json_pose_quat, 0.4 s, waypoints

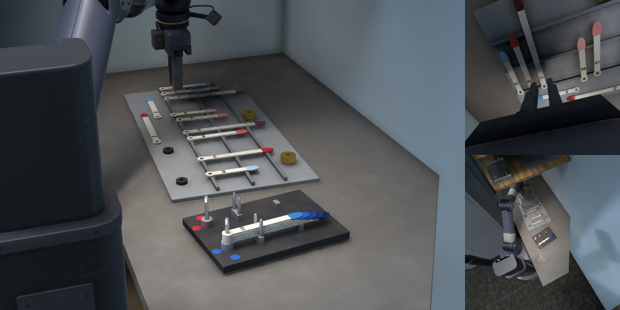R 551 -330 835, -1 0 -100, -100 3 1, 21. Base. Camera -954 25 1402, 86 -27 -43, -31 -95 -1
{"arm": {"position": [0.551, -0.330, 0.835], "rotation": [0.002, 0.697, -0.717, -0.002], "gripper": 0.021}, "base": [0.000, 0.000, 0.000]}

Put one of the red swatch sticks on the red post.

{"arm": {"position": [0.550, -0.333, 0.808]}}
